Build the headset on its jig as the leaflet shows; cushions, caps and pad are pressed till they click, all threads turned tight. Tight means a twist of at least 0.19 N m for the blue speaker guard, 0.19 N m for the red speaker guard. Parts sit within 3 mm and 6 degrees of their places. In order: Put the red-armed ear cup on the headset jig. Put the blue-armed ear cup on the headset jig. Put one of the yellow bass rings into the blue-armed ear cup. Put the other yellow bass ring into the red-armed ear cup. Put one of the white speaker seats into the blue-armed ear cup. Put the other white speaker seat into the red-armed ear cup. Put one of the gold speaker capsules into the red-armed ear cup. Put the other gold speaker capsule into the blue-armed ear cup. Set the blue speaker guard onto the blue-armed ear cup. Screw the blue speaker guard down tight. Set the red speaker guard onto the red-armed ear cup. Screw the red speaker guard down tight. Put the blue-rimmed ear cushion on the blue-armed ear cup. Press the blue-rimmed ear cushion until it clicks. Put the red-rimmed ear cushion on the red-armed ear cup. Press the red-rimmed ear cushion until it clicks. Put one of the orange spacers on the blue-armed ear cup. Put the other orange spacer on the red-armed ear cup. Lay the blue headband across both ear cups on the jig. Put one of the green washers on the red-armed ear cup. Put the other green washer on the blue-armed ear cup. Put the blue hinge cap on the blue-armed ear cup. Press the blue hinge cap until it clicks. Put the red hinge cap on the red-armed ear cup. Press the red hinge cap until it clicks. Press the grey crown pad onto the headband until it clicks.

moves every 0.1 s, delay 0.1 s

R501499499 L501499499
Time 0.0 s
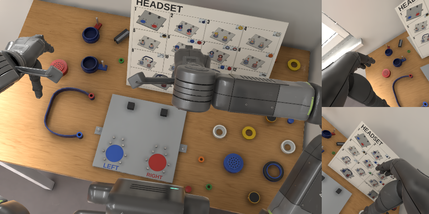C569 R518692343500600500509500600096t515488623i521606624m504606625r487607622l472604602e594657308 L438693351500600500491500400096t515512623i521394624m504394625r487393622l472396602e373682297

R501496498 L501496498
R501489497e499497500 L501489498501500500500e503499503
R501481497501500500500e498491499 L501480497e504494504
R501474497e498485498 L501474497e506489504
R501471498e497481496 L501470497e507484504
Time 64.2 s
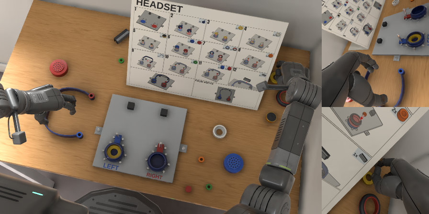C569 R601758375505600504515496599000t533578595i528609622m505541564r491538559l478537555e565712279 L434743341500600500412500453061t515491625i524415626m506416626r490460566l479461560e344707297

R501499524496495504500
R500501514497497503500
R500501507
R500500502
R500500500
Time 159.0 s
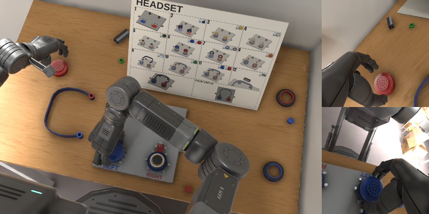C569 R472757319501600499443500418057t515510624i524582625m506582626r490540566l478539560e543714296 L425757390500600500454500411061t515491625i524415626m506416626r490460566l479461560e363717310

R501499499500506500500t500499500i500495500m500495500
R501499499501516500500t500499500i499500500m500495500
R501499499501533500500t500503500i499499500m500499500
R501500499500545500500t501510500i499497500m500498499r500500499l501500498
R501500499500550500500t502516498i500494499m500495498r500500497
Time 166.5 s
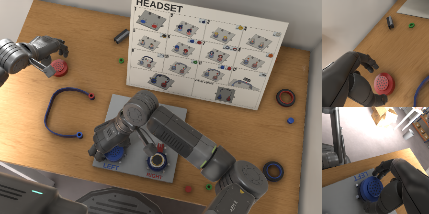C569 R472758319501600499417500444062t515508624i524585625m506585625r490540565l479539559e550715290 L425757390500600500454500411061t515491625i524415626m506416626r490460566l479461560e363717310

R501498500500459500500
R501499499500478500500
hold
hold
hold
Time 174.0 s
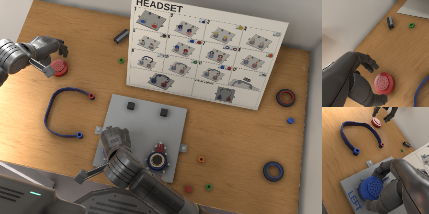C569 R472758319499600499469500595050t514513624i524578625m506579625r490541557l479540552e543736255 L425757390500600500454500411061t515491625i524415626m506416626r490460566l479461560e363717310

hold
R501499500500499500500t501512499i499495500m500494499
R501499500500495500500t500504500i500498500m500498500
R501500500500478500500t500499500i500501500m500501500r500499500
R500500500500460500500t500499500i500501500m500501500
R501500500500451500500t500499500i500502500m500502500
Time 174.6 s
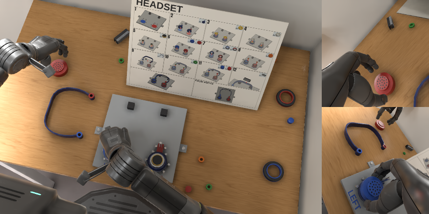C569 R472758319500600499450501587053t515511624i524579625m506580626r490542556l478541551e550731260 L425757390500600500454500411061t515491625i524415626m506416626r490460566l479461560e363717310

R502499500500449501500t499498500i500503500m500503500
R501499500499448501500t499496500i500505500m500505500r500500502l500499501e522470537
R501499500499447501500t500497500r500499504l500499503
R500499499499447501500t500499500r499501505l501498506
R501499499499448500500r500499506
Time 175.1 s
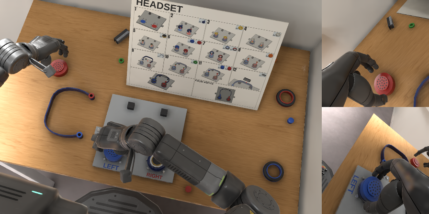C569 R472758319501600499400501505062t515508624i524584625m506585626r490541560l478540554e560717278 L425757390500600500454500411061t515491625i524415626m506416626r490460566l479461560e363717310

R500499499500447500500
R500499499500448501500r500498503l500500502
R500499499499448501500r500500502l500500502
R501499499499451500500r500500502
R501499499500468500500l500500502
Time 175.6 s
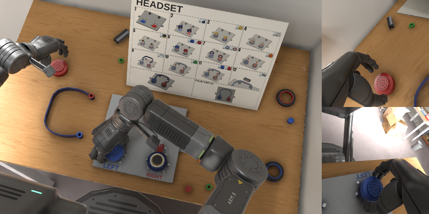C569 R472758319501600499428500430062t514508624i524584625m506585626r490540565l479539558e548710297 L425757390500600500454500411061t515491625i524415626m506416626r490460566l479461560e363717310

R501499499500487500500
hold
R501499499
hold
Rt501505500i500495500m500495500
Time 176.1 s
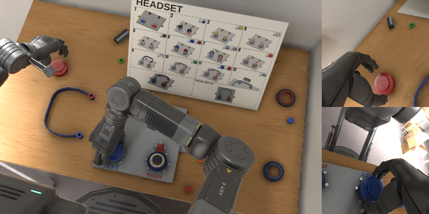C569 R472758319501600499443500418062t514508624i524584625m506585626r490540566l478539560e545710299 L425757390500600500454500411061t515491625i524415626m506416626r490460566l479461560e363717310

R500499499500502500500
R501499499500504500500i500495500m500495500
R501499499501506500500t500504500i500495500m500495500
R501499499501516500500t500499500i500500499m500495500
R500499499500533500500t500502500i500499500m500498500
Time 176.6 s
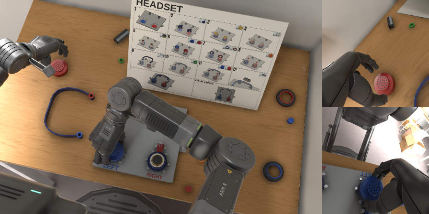C569 R472758319501600500438500422053t515512624i524580626m506579626r490540566l478539560e547710297 L425757390500600500454500411061t515491625i524415626m506416626r490460566l479461560e363717310

R501499499500546500500t501509500i499497500m500497499r500500498l501500498
R501499499501550500500t502515498i499493499m500495498r500500497
R501499499501551500500t502515498i499493499m500494498l501501497
R500499499501551501500t502515498i499491499m500492498r500500497
R500499499501551501500m500491498r500500497l501500497e511518461
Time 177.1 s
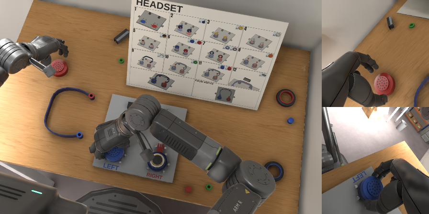C569 R472758319501600499400501491050t515514624i524580625m506579625r490540563l479540557e560716280 L425757390500600500454500411061t515491625i524415626m506416626r490460566l479461560e363717310

R500499499500550501500l500500498
R500499499500551500500r500500497l500500498
R500499500501551500500l500500498
R500499500501551500500
R500499500501551500500t502515498r500501498l500501498
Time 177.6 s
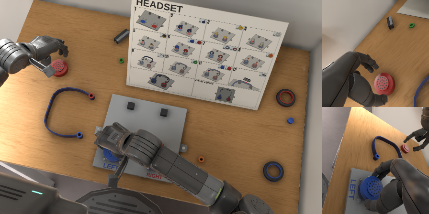C569 R472758319499600499436500577050t515513624i524579625m506578625r491540559l479540553e554729262 L425757390500600500454500411061t515491625i524415626m506416626r490460566l479461560e363717310

R500498500500540500500
R501498500500522499500
Rt506515498r499501499l500501499
R501499500
Rt508515498l500501499
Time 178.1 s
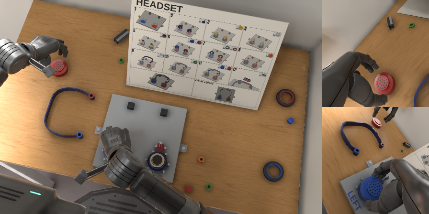C569 R472758320499600500468500595050t512514624i524578625m506578625r490541557l478541552e544735257 L425757390500600500454500411061t515491625i524415626m506416626r490460566l479461560e363717310

Rr500501499
hold
R500499499500502500500
R500499499500505500500
R500499499500506500500t508515499m499493499r500501499
R500499499500507500500
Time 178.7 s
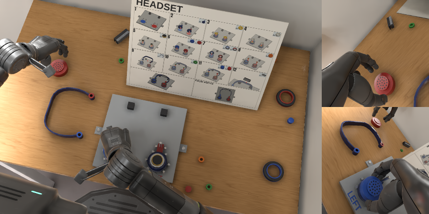C569 R472758320499600500471500596050t513514624i524579625m506578625r490542556l478542551e543736256 L425757390500600500454500411061t515491625i524415626m506416626r490460566l479461560e363717310

R500499500500506500500
Rt509515498
hold
hold
Rt505508500i499496500m500496500
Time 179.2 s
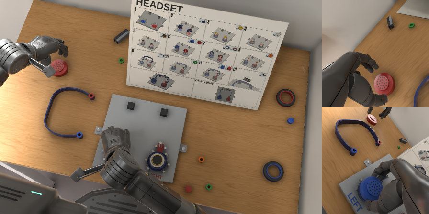C569 R472758320499600500476500597051t513513624i524579626m506578626r490543556l478542551e541737256 L425757390500600500454500411061t515491625i524415626m506416626r490460566l479461560e363717310

Rt499500500i500499500m500500501
Rt500499500i500501500m500501500
Rt500499500i500502500m500502500
R501500499t501498500i500503500m500502499
Rt501498500i500503500m500503500
Rt502496500i500505500m500505500r500499504l500499503
Rt502498500r500499503
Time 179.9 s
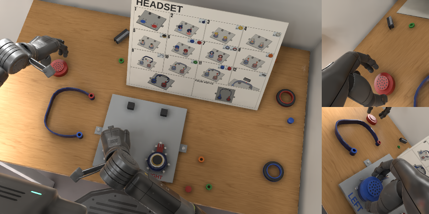C569 R472758319499600500477500597057t513510624i524582626m506581626r490543556l478542551e541737255 L425757390500600500454500411061t515491625i524415626m506416626r490460566l479461560e363717310

Rr500498507l501498506
Rr500499504l500499503
R501493500l500500503
R501482500r500500502l500500502
R502470500501501500500
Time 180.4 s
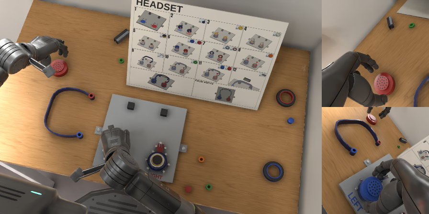C569 R472756319499600500477500597062t514508624i524585626m506585626r490541562l478540557e540737257 L425757390500600500454500411061t515491625i524415626m506416626r490460566l479461560e363717310

R504461501501503500500r500500502
R509463502500508500500r500500502l501500501
R513473503500514500500
R516486504500517500500
R518494505500518500500r500499501l500499501
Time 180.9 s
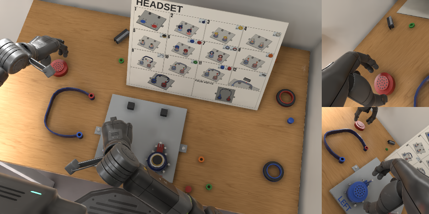C569 R476741321499600501491499600062t514508624i524585626m506585626r490541565l479540559e535737263 L425757390500600500454500411061t515491625i524415626m506416626r490460566l479461560e363717310

R518499505499517499500
R516501505500515499500
R513503504500512500500
R511505503500510500500
R508507501500508500500
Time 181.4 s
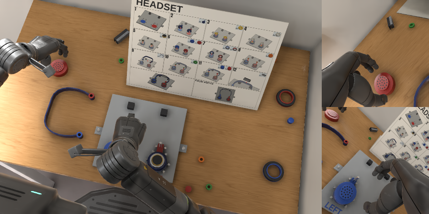C569 R484742323499600500519500598062t514508624i524585626m506585626r490540566l479539560e533738261 L425757390500600500454500411061t515491625i524415626m506416626r490460566l479461560e363717310

R504509500
R501507500
hold
R501500500
hold
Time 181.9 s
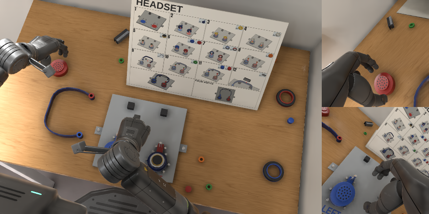C569 R485744323500600500522500598062t514508624i524585626m506585626r490540566l479539560e533738259 L425757390500600500454500411061t515491625i524415626m506416626r490460566l479461560e363717310

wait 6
R512499501 L501506500
R524499502 L501513500
R538499503e531491490 L501516500
R546499503500500500500e538487486 L501513500
R552498504e541484483 L501509500
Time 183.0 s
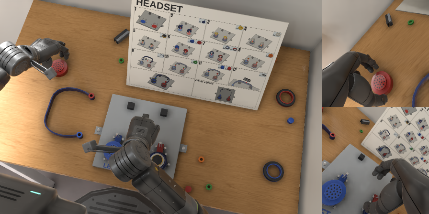C569 R498744324500600500522500598062t515508624i524585626m506585626r490540566l479539560e545735255 L425762390500600500454500411061t515491625i524415626m506416626r490460566l479461560e364718309

R553498503e540482479 L501506500
R551498500e539480477 L501503500
R548498497e536479474
R543498494e531478474
R536498491e526478474
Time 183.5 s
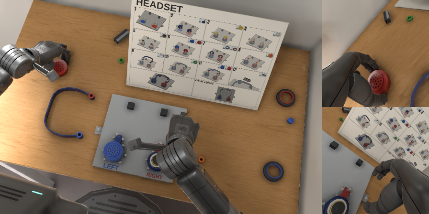C569 R521743324500600500522500598062t515508624i524585626m506585626r490540566l479539560e564725242 L425764390500600500454500411061t515491625i524415626m506416626r490460566l479461560e364719309

R528499489
R522499489500500499500
R515499491
R509498494
R505499497
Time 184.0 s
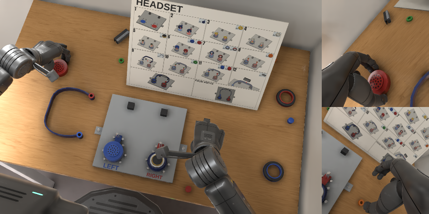C569 R534743319500600500522500598062t515508624i524585626m506585626r490540566l479539560e571717233 L425764390500600500454500411061t515491625i524415626m506416626r490460566l479461560e364719309

hold
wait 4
R499500500 L499500500
hold
hold
hold
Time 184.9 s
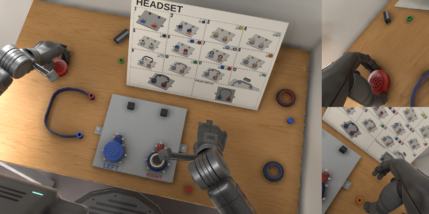C569 R534743319500600500522500598062t515508624i524585626m506585626r490540566l479539560e571717232 L425764390500600500454500411061t515491625i524415626m506416626r490460566l479461560e364719308

Rt500498500i499503500m501503499 Li500502500m500503500
Rt500497500m501504499 Lt500497500i500504500m500505500
Li500504500m500505500
Ri500501500 Li500505500m500505500
Lt500497500i500505500m500506500
Lt500502500i500505500m500501500
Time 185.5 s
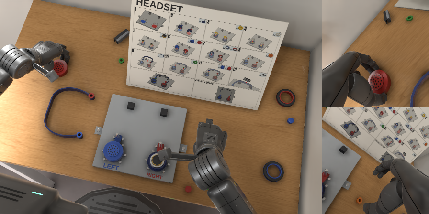C569 R534743319500600500522500598068t514505624i523588626m507589625r490540566l479539560e571717232 L425764390500600500454500411053t515490625i524422626m506422626r490460566l479461560e364719308

Li500506500
Lt500496499i500502499m500503499
Lt501488499i499503499m500506498r500500498l500499498
Lt501482498i499504499m500508498r500500497l501500497
R502499500500501500500 L500498500t501485498i499506499l501499497
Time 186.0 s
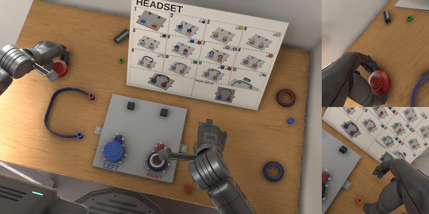C569 R534743319500600500522500598068t514505624i523588626m507589625r490540566l479539560e571717232 L425764390500600500454500411051t515489624i524423625m506423625r490460564l479461557e364719308

R510500498500507500500 L500487500t501484498i499508499m500509498r500500497l501499497
R520501495500515500500 L501475499r500500497
R531503492500523500500 L507464494t500485499l500500498
R538503491500530500500 L515460486500501500500r500500497l500500498
R542503490500533500500 L526470475500502500500
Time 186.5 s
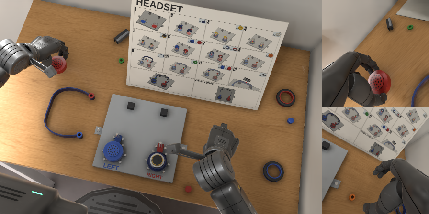C569 R545744316500600500550500587068t514505624i523588626m507589625r490540566l479539560e570718228 L428752387500600500453500412050t515489624i524424625m506424625r491460560l479460554e363716311

R543503490500534500500 L535485466500503500500r500499497l500500498
R543503489499534500500 L540496461500504500500
R543503490499534500500e492507503 L541499461500505500500l500499498
R544503490500535499500e493507506 L541500461499505500500t500484498r499499499
R543503490500535499500e493508509 L541499461499504500500
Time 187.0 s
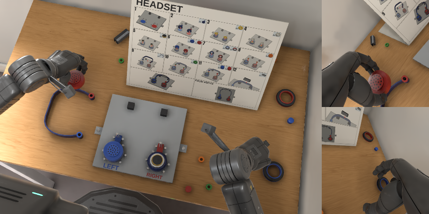C569 R567746310499600500590500543068t514505624i523588626m507589625r490540566l479539560e566722227 L447748369500600500447500415050t515489624i524424625m506424625r490459557l479459552e370722309

R542504490500534499500 L541500461500504500500
R540505491499532499500 L541499461500504500500r500499499l500499499
R536507492499530500500 L541500461499504500500
R529511493500526500500 L541500461499504500500
R519516496500519499500 L541500461500505500500
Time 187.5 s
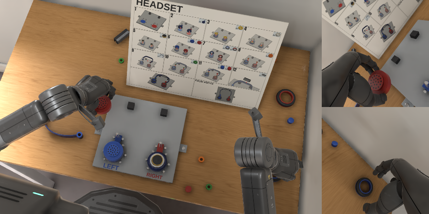C569 R588751305499600500599501486068t514505624i523588626m507589625r490540566l479539560e562726233 L470748346500600500441500419050t515489624i524424625m506424625r490458556l478458551e384729307

R509519498500512499500 L540499461500505500500
R503517500500506499500 L540499461500504499500
R500512500 L540499461500504499500
R499506500e501499498 L539500462500504500500
R499501500500500500500 L538500463500504500500
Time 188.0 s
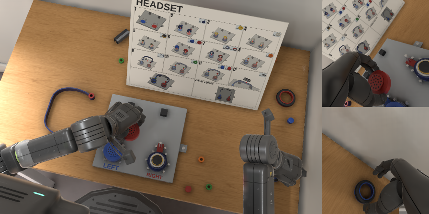C569 R589758305500600500598500478068t514505624i523588626m507589625r490540566l479539560e559728234 L489748328500600501436500424050t515489624i524424625m506424625r490458556l478458551e402734302

L534500467499504500500e532502493
L529500471e528501494
R499499501 L524502477500502500500
L518505482500502499500
L511507489
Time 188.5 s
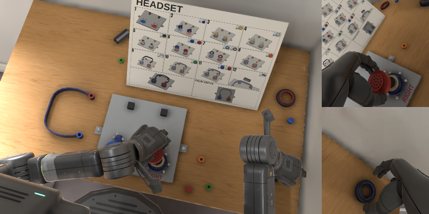C569 R590758305500600500598500478068t514505624i523588626m507589625r490540566l479539560e559728234 L504749314500600500432500427050t515489624i524424625m506424625r490458556l478458551e415735298

L504508496
L500505499
L499502501
hold
hold
hold
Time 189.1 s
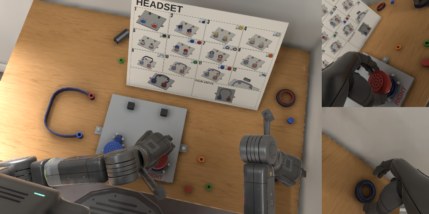C569 R590758305500600500598500478068t514505624i523588626m507589625r490540566l479539560e559728234 L505751313501600500432500427050t515489624i524424625m506424625r490458556l478458551e415736297

hold
hold
R499498501
L498499501
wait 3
L500501500
L500503500500500501500
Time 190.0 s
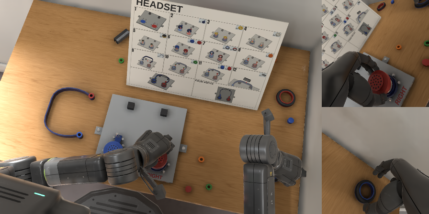C569 R589757305500600500598500478068t514505624i523588626m507589625r490540566l479539560e560728234 L504751313501600500432500427050t515489624i524424625m506424625r490458556l478458551e415736297

L500504500
L499504500
L499505500
L499505501
L499504501
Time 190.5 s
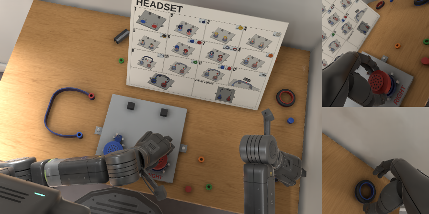C569 R590757305500600500598500478068t514505624i523588626m507589625r490540566l479539560e560728234 L505754312500600500432500427050t515489624i524424625m506424625r490458556l478458551e415736297

L499504501
L499505500
L499505500
L499503501
L500502501
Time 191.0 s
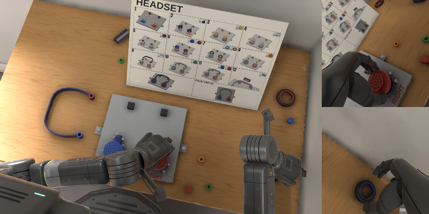C569 R590757305500600500598500478068t514505624i523588626m507589625r490540566l479539560e560728234 L505756312500600500432500427050t515489624i524424625m506424625r490458556l478458551e414737296

hold
hold
hold
L499500500500521500500t502484499i500507499r500499500
L499499500500541500500
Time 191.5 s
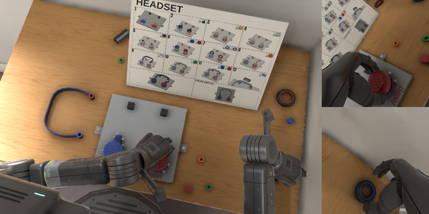C569 R590757305500600500598500478068t514505624i523588626m507589625r490540566l479539560e560728234 L505757312499600500425500434050t515489624i524424625m506424625r490458556l478458551e412736298

L498499501500552500500e475477547
L499499500499553500500
R499500501 L499499500499553500500t499484498
R499500500 L499499499499553500500
L498499499499553499500
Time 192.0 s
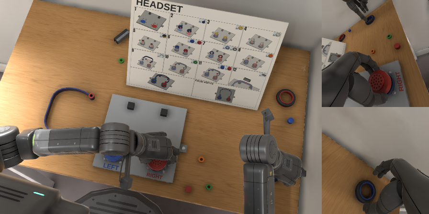C569 R589757305500600500598500478068t514505624i523588626m507589625r490540566l479539560e559728234 L505757312499600501400499510050t517489625i524424625m506424625r490457556l478458551e406723320

L498499500499553500500e520475525
L498499500499553500500
L498499499499554500500
L498499500499553500500
L498499500499550500500e544472510
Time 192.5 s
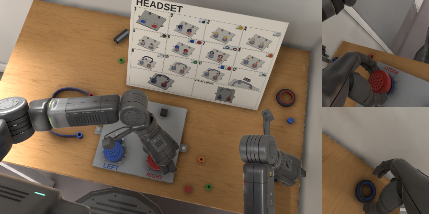C569 R589758305500600500598500478068t514505624i523588626m507589625r490540566l479539560e559728234 L504757312500600501448500585050t516488624i524423625m506424625r490457556l478458551e420711329

L499498500500532500500
L499498500500514500500t498485498
hold
hold
hold
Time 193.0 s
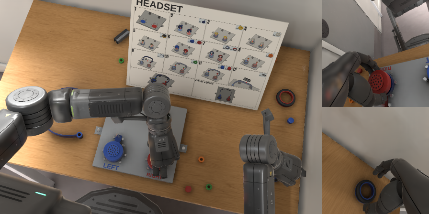C569 R589757305500600500598500478068t514505624i523588626m507589625r490540566l479539560e559728234 L504757312500600500484500599050t515489624i524424625m506424625r490457556l478458551e427706331

L499499501500499500500t500492500i499504500m500505499e500495503
L499499501501495500500t501500500i500499500m500501500e496492507
L499499501501478500500t500501500m500499500e480496509
L498500501500460500500t500501500i500498500m500498500
L498500501500449500500t500502500i500498500m500498500
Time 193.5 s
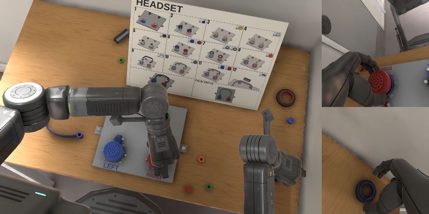C569 R590758305500600500598500478068t514505624i523588626m507589625r490540566l479539560e559728234 L504757312500600501465499594053t515490624i525422625m506422626r490457556l478458551e420705333

L499499501500447499500t500503500i500498500m500498500
L500499500500447499500t500503500i500494500m500494500r500500503l500502503
L500499500500448499500t500501500i499493500r500501504l500501503
L500499499500448499500i499495500r500503505l501502506
L500499499500448499500t500499500i499499500m500499500r500502505l500501503
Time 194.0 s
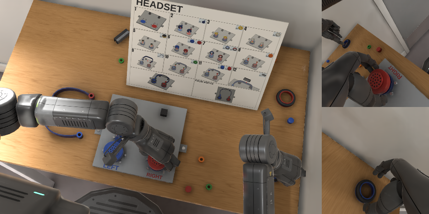C569 R589757305500600500598500478068t514505624i523588626m507589625r490540566l479539560e559728234 L504757312500600501404499529063t515493624i524414626m506414626r490458559l478459553e404714329

L499499500500447499500i500501500m500501500r500500504
L499499500501447500500r500499503l500500502
L500499500501447500500i500501500r500500502
L500499500500450500500r500500502
L499499500500468500500l500500502
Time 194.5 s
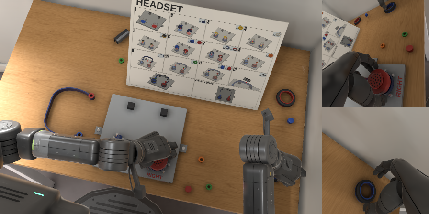C569 R589757305500600500598500478068t514505624i523588626m507589625r490540566l479539560e559728234 L504757312500600500424501436062t515492624i524415625m506415626r490459565l478460558e410730311

Lr500501501
L498500501501497501500
Ll501501501
hold
hold
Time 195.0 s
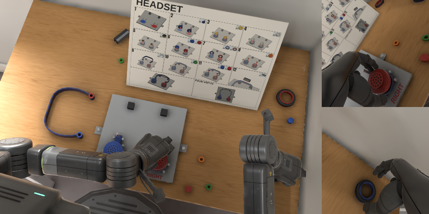C569 R589757305500600500598500478068t514505624i523588626m507589625r490540566l479539560e559728234 L504757312500600501432501427062t515492624i524415625m506415626r490460566l479461560e412731308

hold
L500499501500502500500t500497500i500503500m500503500
L500499501500504500500t500495500i500505500m500505500
L500499501500505500500m500505500
L500500500499509500500t500496500i500505500m500506500
L500500500499524500500t500501500i500505500m500506500
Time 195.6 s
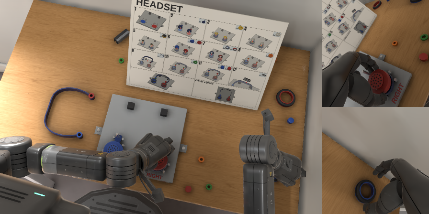C569 R589757305500600500598500478068t514505624i523588626m507589625r490540566l479539560e559728234 L504757312500600501428501431054t515488624i524419626m506419626r490460566l479461560e411730309

L499500500500540500500i500505500m500500499
L498500500500549499500t500495500i500501500m500502499
L498500500499551499500t500487499i500502500m500503499r500500498l500500498
L499499500499551500500t501483498i499504499m500507499r500500497l501500497
L499499501499551500500t500485498i499506499
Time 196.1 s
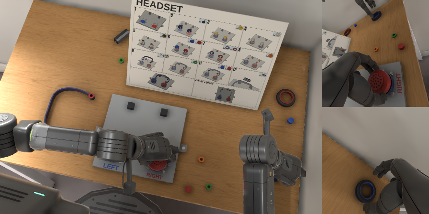C569 R589757305500600500598500478068t514505624i523588626m507589625r490540566l479539560e559728234 L504757312500600501400500497051t515487625i524421626m506421625r490460565l479461559e403717326

L500499501499551499500t500484498i499508499m500509498r500500497l501499497
L500499500499551499500t499485498r500500497
L500499500499551499500l500500498
L499499500500552500500r500500497l500500498
L499499500500552500500
